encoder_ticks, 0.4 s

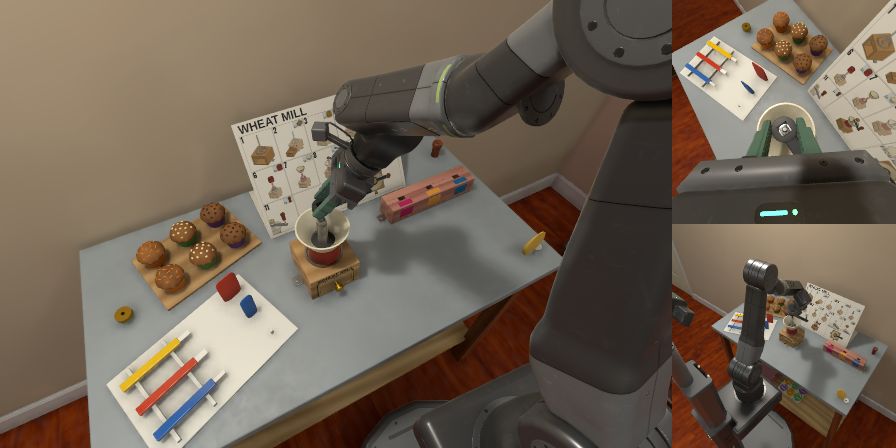R joints -11 31 91 40 45 99, 551 144 245, 22 50 -84, 91 -40 0, 35. Torso joints 526. Base. Camera 116 281 764, 58 -22 -79, -38 -93 -1
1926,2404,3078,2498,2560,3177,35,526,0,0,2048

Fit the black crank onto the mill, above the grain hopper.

1926,2415,3082,2506,2548,3164,25,526,0,0,2048
